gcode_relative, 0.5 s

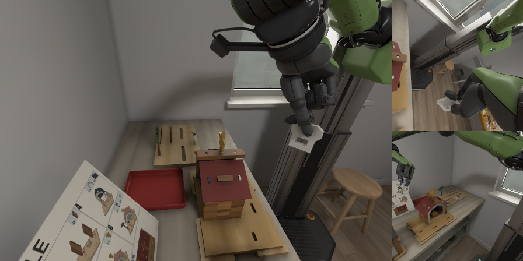R 463 -469 402, 28 32 -91, -75 66 0, 0, tips 15 36 125, 16 54 126, 6 44 66, -10 42 59. Base. Camera 732 -659 536, -87 -1 -50, -3 100 4

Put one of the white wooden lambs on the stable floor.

G91 G1 X-18.3 Y7.2 Z-86.6 A-1.2 B2.6 C-19.8 S0.0
